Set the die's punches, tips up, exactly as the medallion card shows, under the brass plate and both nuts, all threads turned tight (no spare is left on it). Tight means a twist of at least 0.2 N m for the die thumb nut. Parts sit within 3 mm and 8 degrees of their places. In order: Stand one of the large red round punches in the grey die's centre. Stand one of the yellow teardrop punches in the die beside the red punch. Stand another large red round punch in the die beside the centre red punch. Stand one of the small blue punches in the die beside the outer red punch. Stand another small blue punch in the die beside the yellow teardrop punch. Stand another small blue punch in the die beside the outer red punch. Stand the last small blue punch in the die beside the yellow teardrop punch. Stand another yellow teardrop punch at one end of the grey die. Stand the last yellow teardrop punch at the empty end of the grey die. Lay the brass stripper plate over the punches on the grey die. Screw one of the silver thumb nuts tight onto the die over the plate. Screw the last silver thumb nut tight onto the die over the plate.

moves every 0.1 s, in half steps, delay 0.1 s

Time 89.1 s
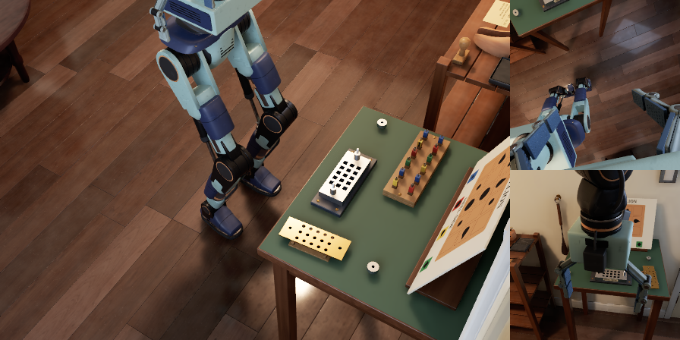C550 R448708539500600500437500422138e445610623

hold
B502498500
B507493500
B515487500
B522481500
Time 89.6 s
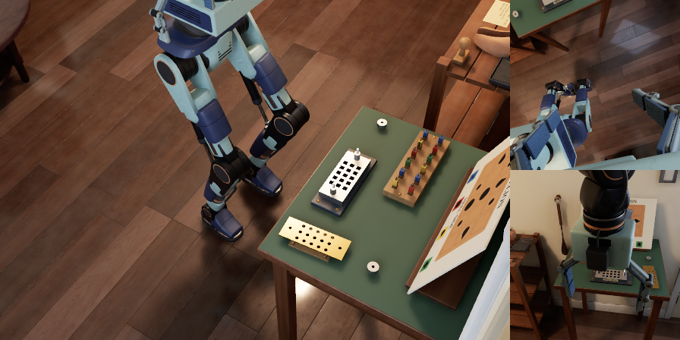C550 R449708537500600499437500422138e445610622

B528475500
B532471499
B536468499
B538466499
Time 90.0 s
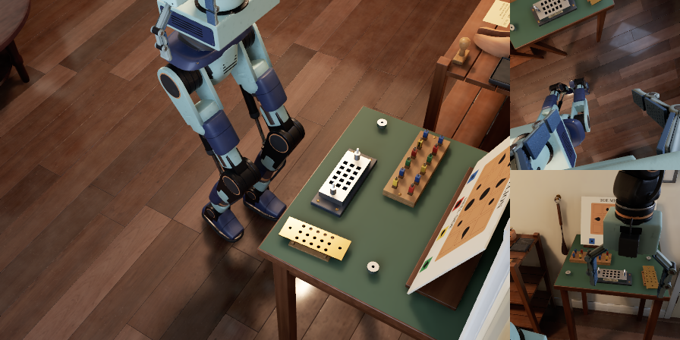C550 R451708520500600499437500422138e447610607

B539465500
B538466500
B535469500
B531472499
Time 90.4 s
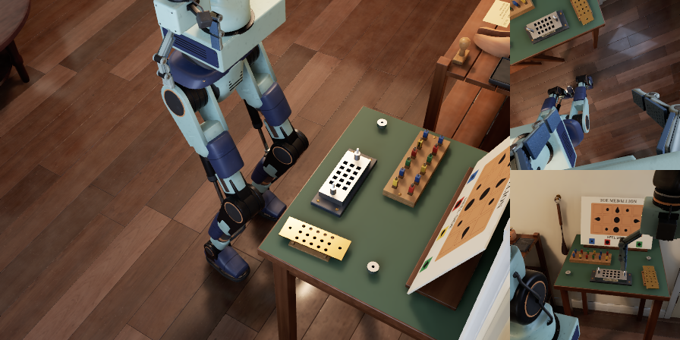C550 R455708498500600500437500422138e451610585

B526477499
B520482500
B513488500
B506494500
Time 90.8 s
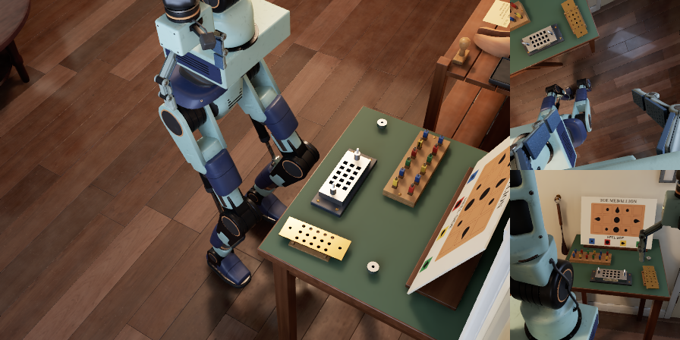C550 R457708484500600500437500422138e454610569

hold
hold
hold
hold
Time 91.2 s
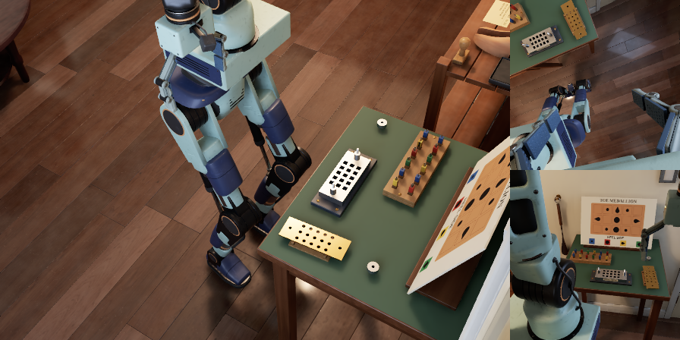C550 R457708483500600500437500422138e454610567

R520508498500500500460
R543518497500500500460
R569530496500498500460
R589540494500498500460
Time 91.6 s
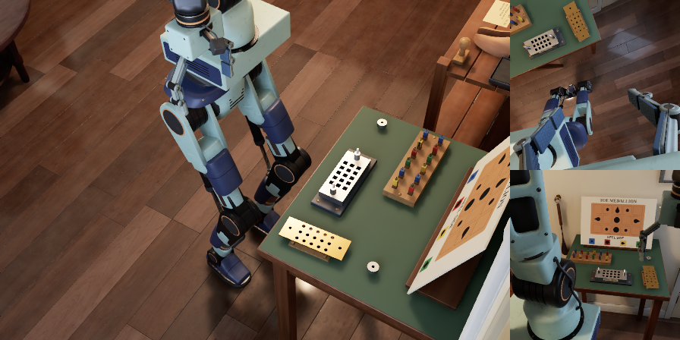C550 R464711483500600500437500422120e455610566

R598544494500496500460
R598542494500496500460
R600542495498496499460
R601544494499496497460
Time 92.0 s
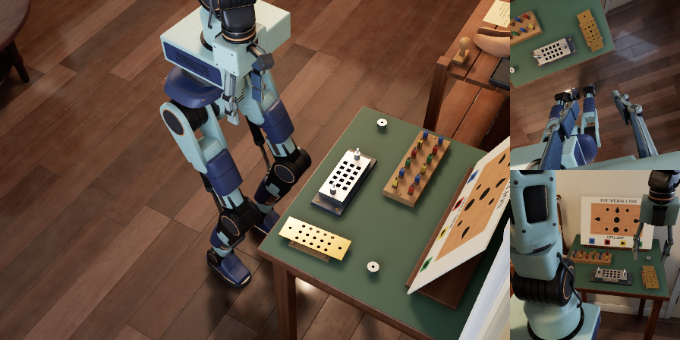C550 R484720481499600500439500421063e465609559

R601544494499496497466
R601542494501494498500
R600542495
R599544493498496499500
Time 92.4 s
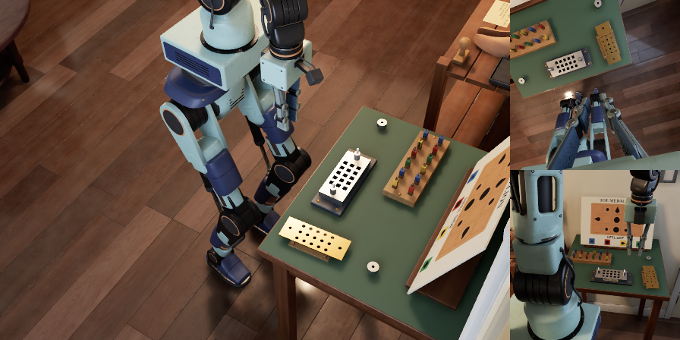C550 R509731480499600501442500418022e484612549

R599544493498494499500
R598542494
R600542495499496497500
R599542493499496497500
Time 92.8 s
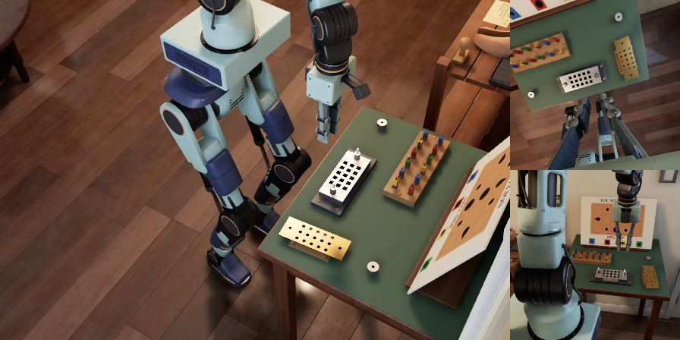C550 R527740479499600501444500417022e496616544

R599542493499496497500
R594540494e567540483
R575532497498498499500
R555522497
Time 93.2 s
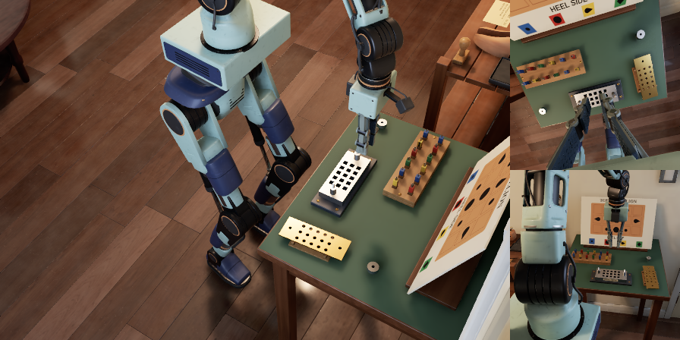C550 R548749478499600501446500416022e511624539

R529512498
hold
hold
hold
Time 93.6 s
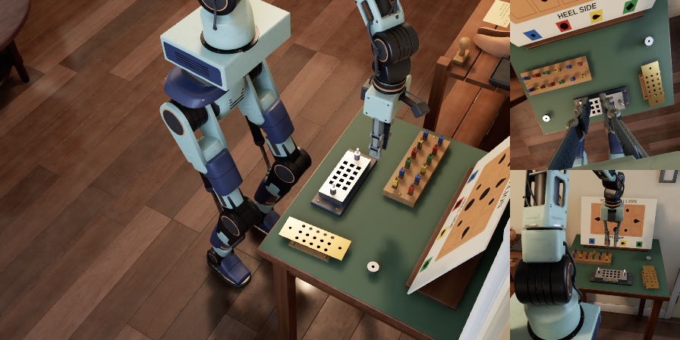C550 R553751478500600500447500415022e516628538

hold
hold
R512510495
R528522488
R547538483
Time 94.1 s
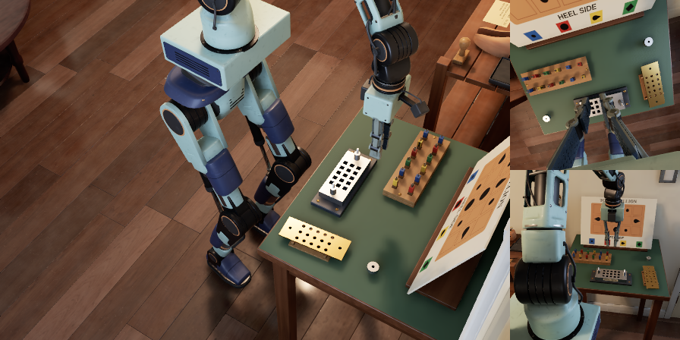C550 R554752477500600500447500415022e517628537

R558550480
R560556479
R555554481
R544546484
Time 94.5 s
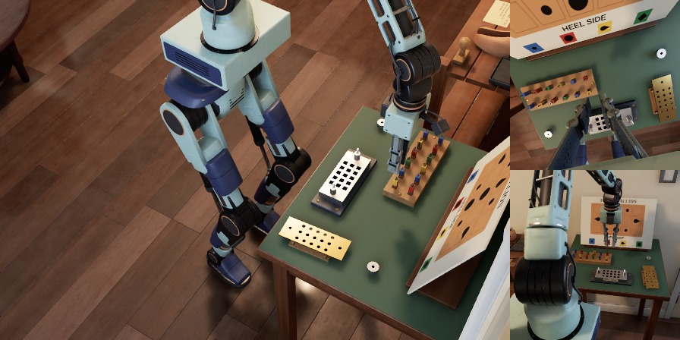C550 R567763473499600500447500415022e529641531

R533538487
R521530491
R514526496
R505514499
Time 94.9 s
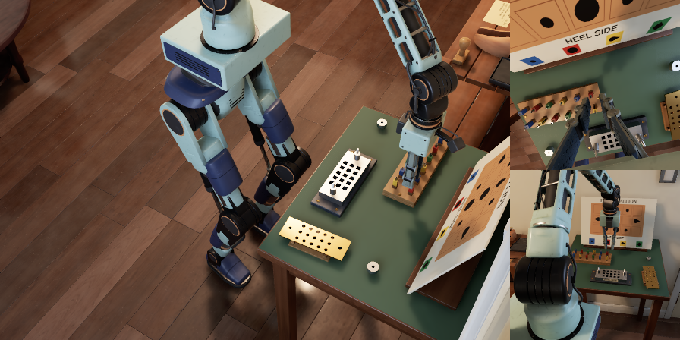C550 R573770471499600500447500415022e532647528

hold
R500498500
hold
R500498500
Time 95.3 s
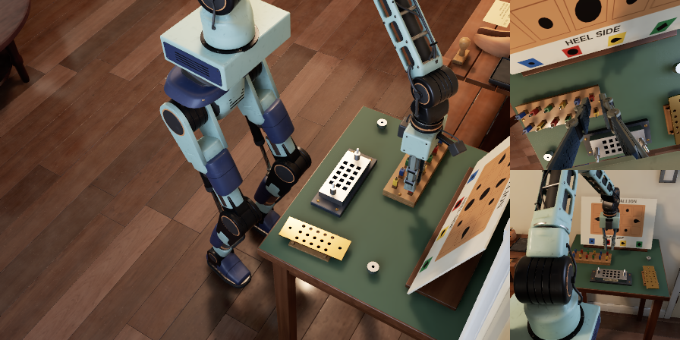C550 R573772470500600500447500415022e533648527

R500484500
R500472500
R500488500
R500514500
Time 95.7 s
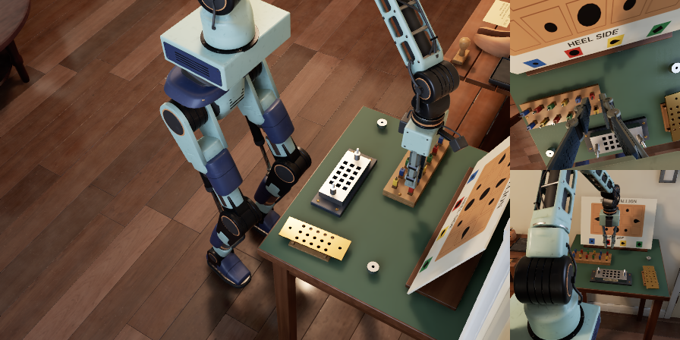C550 R574769470500600500447500415022e532647528

R502540501
R502554501
R500550500
R501538498
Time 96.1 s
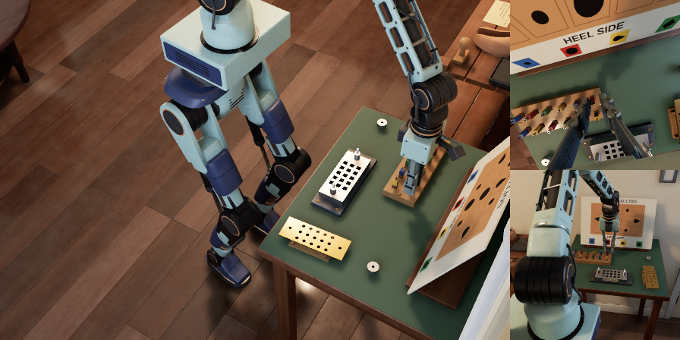C550 R574777471500600500447500415022e534650526

R497530498
R496524495
hold
hold
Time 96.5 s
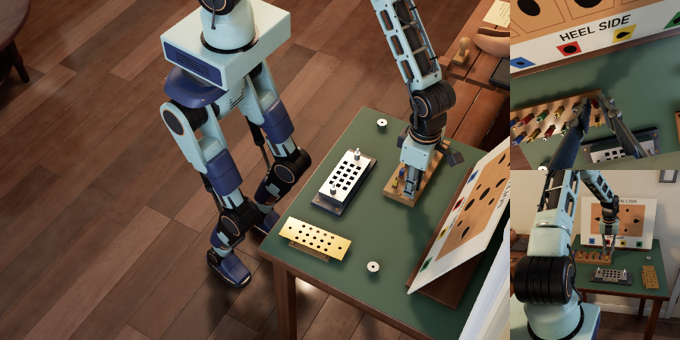C550 R574781471500600500447500415021e535653525

hold
R502492508501502498500
R504484514
R503488511
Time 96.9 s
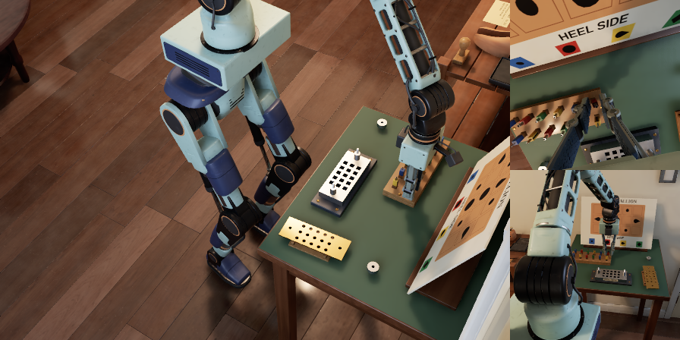C550 R574780471501600501446501416022e535653525

hold
hold
hold
R500500500500500500478
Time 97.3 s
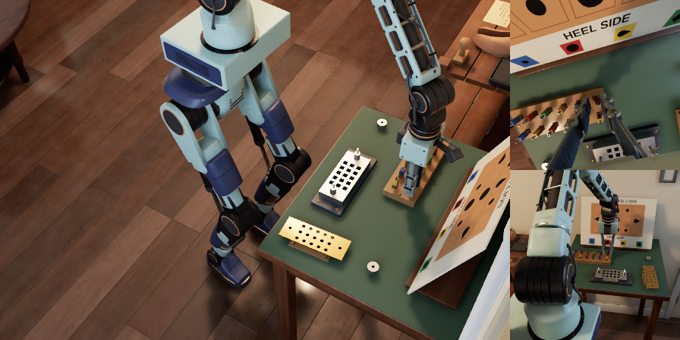C550 R574779472501600501446501416022e534651526

hold
hold
hold
hold
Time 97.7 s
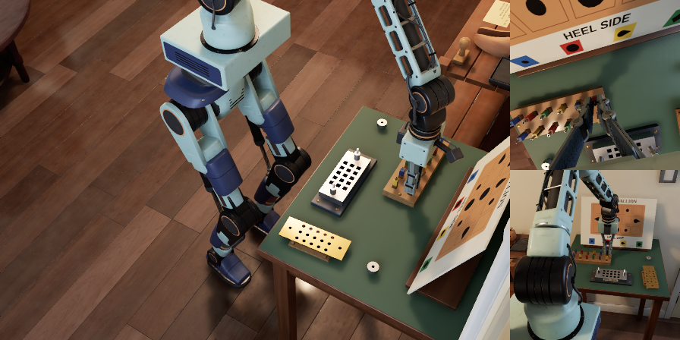C550 R574779472501600501446501416009e534651526

hold
R500496500
R500476500e499488513
R497452501
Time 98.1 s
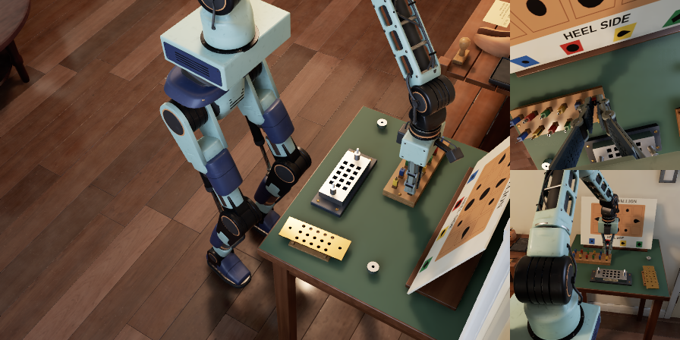C550 R574779472500600501446501416009e534651526

R488428505
R471418511
R442430520
R417454531
